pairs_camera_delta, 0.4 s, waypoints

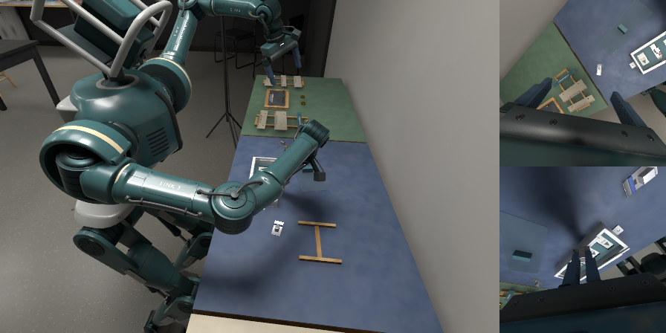R 112 37 866, -26 57 78, -71 43 -55, 11. L 128 -335 982, 34 69 64, -78 59 -23, 110. Base. Camera 645, 0 -79 -62

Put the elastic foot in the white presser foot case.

R: position x=-46 y=-18 z=+29 rotation rx=-0.9 ry=-25.7 rz=-19.8 grip=-11 | L: position x=+0 y=+0 z=+0
